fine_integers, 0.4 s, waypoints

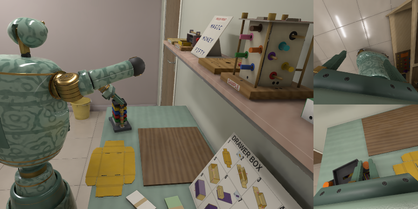R 423 -275 984, 36 -61 -71, -86 -50 0, 17. L 371 179 725, 0 0 -100, 0 -100 0, 110. Base. Camera -586 -897 1482, 85 34 -40, 38 -92 4
42275,-27536,98396,22535,-12962,9343,1737,37129,17876,72519,31413,1,-12,11000,0,0,0

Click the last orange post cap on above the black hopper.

42247,-27572,97302,22544,-12961,9339,31,37131,17862,72519,31410,8,-1,11000,-2,-3,-4
